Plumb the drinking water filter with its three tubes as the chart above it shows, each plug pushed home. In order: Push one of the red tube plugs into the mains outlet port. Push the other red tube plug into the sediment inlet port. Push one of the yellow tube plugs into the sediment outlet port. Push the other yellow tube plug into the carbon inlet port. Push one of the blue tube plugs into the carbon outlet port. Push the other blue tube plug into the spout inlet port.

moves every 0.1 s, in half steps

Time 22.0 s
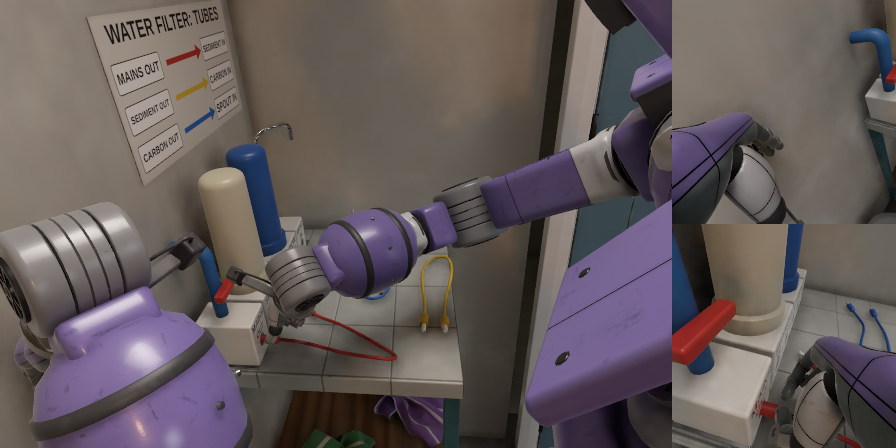C528 R465627396458591500524511597003t518533606i519558609m506545563r490543556e547582403 L439583327500600500584500446096t515512623i521394624m504394625r487393622e487595281

R541474549507534496500t500494500i499507499m500499504r500499503
R543490558507536496500t500491500i499511499m500500506r500498506
R544506564507536494500t499493501m500500506r500497507e513500514
R538520562507534494500t499497500m500500506r500499506e508502507
R532530553507534494500m500499505r500500504e502506498
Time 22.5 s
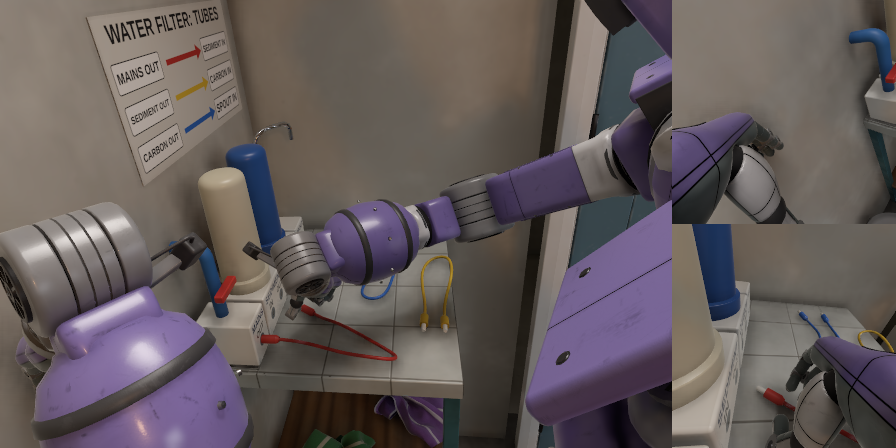C528 R476628413465592519554503584017t517524607i517570608m506544571r490540564e550582406 L439583327500600500584500446096t515512623i521394624m504394625r487393622e487595281

R522538538505532495500
R510536520503524497500m500500502
R504522507502512498500r500500501
R502506502
hold
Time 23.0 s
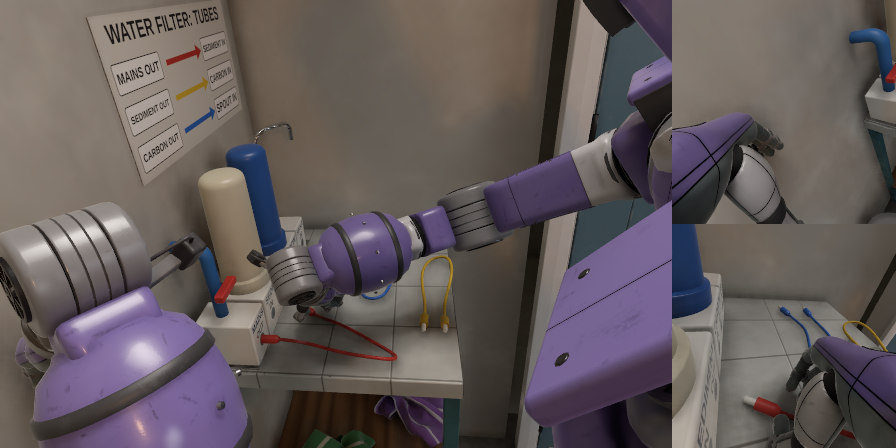C528 R479634417471592525566500575017t517524606i517570608m506544574r490541566e548584403 L439583327500600500584500446096t515512623i521394624m504394625r487393622e487595281

R500500500
R498504500t500502500i500497500
R490514508i500498499
R485526515i500498500
R486526513t500502499i500498499
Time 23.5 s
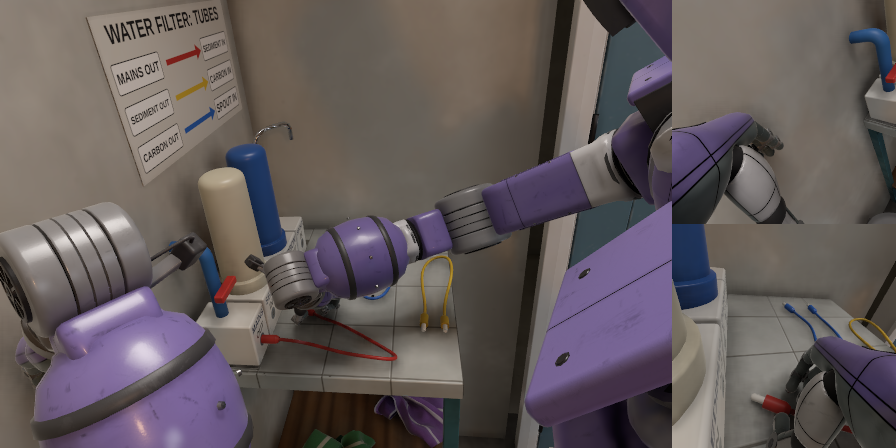C528 R477638419471592525566500575014t517526606i517568607m506544574r490541566e547584401 L439584327500600500584500446096t515512623i521394624m504394625r487393622e487595281

R491520508t501505498i501495498m500500497r500500497
R497510503t500499500i500499500m500499500r500499500
Rt500499501i500501501m500500501r500500501
hold
hold
Rt500505500i500496500
